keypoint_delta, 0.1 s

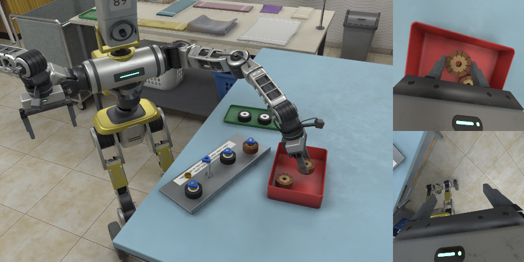R -452 610 885, 0 100 0, -89 0 -45, 110. L 325 823 928, 39 91 -13, -31 0 -95, 56. Base. Camera 891, -3 59 81, 100 5 0

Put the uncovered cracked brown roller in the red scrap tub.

R500500500 L499532500503500509497500490 B500500500
